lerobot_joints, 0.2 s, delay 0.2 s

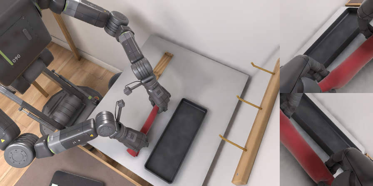R joints 55 16 -58 77 26 -67 41, 606 -48 20, 2 1 -100, 98 18 2, 13, tips 17 35 122, 23 66 125, 5 60 122, -10 40 58, -21 40 53. L joints 56 26 -54 81 37 -64 27, 615 124 45, 2 -1 -100, -96 28 -2, 7, tips 19 -33 124, 24 -59 126, 6 -52 123, -10 -43 56, -22 -42 51. Torso joints 260. Base. Camera 741 -219 908, -24 38 -89, 88 48 -3
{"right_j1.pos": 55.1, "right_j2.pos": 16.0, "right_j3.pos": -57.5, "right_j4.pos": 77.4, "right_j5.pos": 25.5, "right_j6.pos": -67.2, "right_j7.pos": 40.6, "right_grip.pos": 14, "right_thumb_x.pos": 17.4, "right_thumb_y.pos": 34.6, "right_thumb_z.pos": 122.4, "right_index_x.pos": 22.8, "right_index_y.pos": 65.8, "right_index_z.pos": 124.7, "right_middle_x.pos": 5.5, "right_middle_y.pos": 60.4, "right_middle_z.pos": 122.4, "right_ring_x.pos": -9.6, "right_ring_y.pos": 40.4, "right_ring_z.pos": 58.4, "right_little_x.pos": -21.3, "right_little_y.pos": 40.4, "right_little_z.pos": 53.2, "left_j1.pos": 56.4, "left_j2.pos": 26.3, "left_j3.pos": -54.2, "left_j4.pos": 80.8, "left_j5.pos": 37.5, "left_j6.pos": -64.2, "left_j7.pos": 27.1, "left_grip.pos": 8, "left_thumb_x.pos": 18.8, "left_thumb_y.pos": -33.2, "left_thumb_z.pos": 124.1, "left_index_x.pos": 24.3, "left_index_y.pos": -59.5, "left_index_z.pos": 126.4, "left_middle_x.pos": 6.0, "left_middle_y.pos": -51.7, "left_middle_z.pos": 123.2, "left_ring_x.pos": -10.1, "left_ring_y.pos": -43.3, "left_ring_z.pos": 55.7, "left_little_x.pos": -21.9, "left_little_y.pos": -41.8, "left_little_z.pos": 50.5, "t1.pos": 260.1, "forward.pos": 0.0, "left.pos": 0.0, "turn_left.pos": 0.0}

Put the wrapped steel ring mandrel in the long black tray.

{"right_j1.pos": 55.0, "right_j2.pos": 16.0, "right_j3.pos": -57.6, "right_j4.pos": 77.3, "right_j5.pos": 25.6, "right_j6.pos": -67.1, "right_j7.pos": 40.4, "right_grip.pos": 0, "right_thumb_x.pos": 18.3, "right_thumb_y.pos": 59.1, "right_thumb_z.pos": 112.4, "right_index_x.pos": 21.7, "right_index_y.pos": 48.9, "right_index_z.pos": 120.0, "right_middle_x.pos": 5.4, "right_middle_y.pos": 50.1, "right_middle_z.pos": 119.5, "right_ring_x.pos": -10.1, "right_ring_y.pos": 41.8, "right_ring_z.pos": 56.3, "right_little_x.pos": -21.3, "right_little_y.pos": 41.3, "right_little_z.pos": 51.5, "left_j1.pos": 56.6, "left_j2.pos": 26.5, "left_j3.pos": -54.0, "left_j4.pos": 81.1, "left_j5.pos": 38.1, "left_j6.pos": -64.4, "left_j7.pos": 26.7, "left_grip.pos": 0, "left_thumb_x.pos": 15.9, "left_thumb_y.pos": -42.6, "left_thumb_z.pos": 121.7, "left_index_x.pos": 22.7, "left_index_y.pos": -50.5, "left_index_z.pos": 123.4, "left_middle_x.pos": 6.0, "left_middle_y.pos": -50.7, "left_middle_z.pos": 123.2, "left_ring_x.pos": -10.1, "left_ring_y.pos": -43.0, "left_ring_z.pos": 55.7, "left_little_x.pos": -21.4, "left_little_y.pos": -41.5, "left_little_z.pos": 50.7, "t1.pos": 260.1, "forward.pos": 0.0, "left.pos": 0.0, "turn_left.pos": 0.0}
